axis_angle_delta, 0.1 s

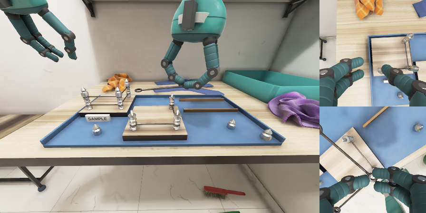R 428 -62 130, 4 4 -100, -56 -83 -6, 4, tips 0 -13 131, 12 7 131, -12 9 131. L 520 258 195, 45 -5 -89, -11 -99 0, 29, tips 0 23 145, 12 -23 147, -12 -22 146. Base. Head -1 28. Camera 193 -1 202, 89 -1 -46, -1 -100 0

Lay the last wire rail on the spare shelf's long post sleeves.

right position: -1.9 1.7 -1.3; rotation: 0.15 0.00 -0.99 7.0; gripper: 0.0; thumb: 0.0 0.8 -0.5; index: 0.0 -0.7 -0.4; middle: 0.0 -0.5 -0.3
left position: 0.0 0.0 0.0; thumb: 0.0 0.0 0.0; index: 0.0 0.0 0.0; middle: 0.0 0.0 0.1
base: 0.0 0.0 0.0
head: 0.0 -0.1
